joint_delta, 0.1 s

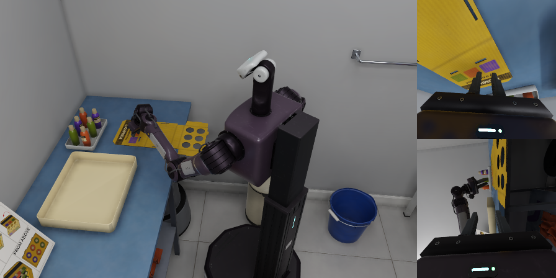R joints 24 54 -112 122 70 4 -64, 340 -60 852, 84 54 1, 0 1 -100, 40. L joints 41 -1 -16 67 -13 -81 26, 714 112 855, 45 2 -89, 2 100 3, 22. Torso joints 673. Base. Camera -544 962 2109, 50 -56 -66, -75 -66 -1

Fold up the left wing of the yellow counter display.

R500500500500500501500500 L553496582405445529430500 B500500500
